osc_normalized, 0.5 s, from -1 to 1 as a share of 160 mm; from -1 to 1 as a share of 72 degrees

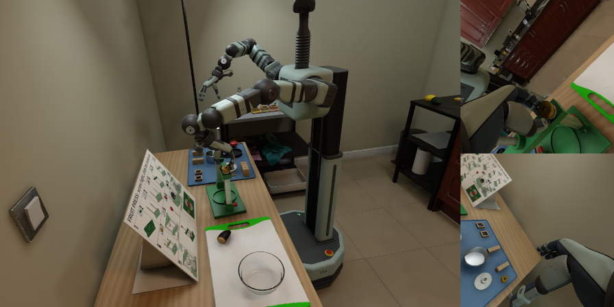R 464 -238 1157, 6 11 -99, 98 17 8, 81, tips 13 -10 103, 18 89 104, 3 90 105, -11 90 102. L 531 334 1048, 0 1 -100, 100 0 0, 15, tips 11 -26 104, 19 -57 106, 5 -51 104, -9 -36 47. Base. Camera 695 1169 1529, -20 -87 -45, -96 25 -7

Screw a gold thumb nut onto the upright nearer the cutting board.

[0.001, 0.003, 0.000, 0.000, 0.000, 0.000, -1.00, 0.000, 0.000, 0.000, 0.000, 0.000, 0.000, 0.000, 0.000, 0.000, 0.000, 0.000, 0.000, 0.003, -0.014, -0.002, -0.002, 0.003, -0.011, 0.99, 0.011, -0.015, -0.006, 0.003, 0.019, -0.007, -0.001, 0.027, -0.014, 0.000, 0.000, 0.000, 0.000, 0.000, 0.000]
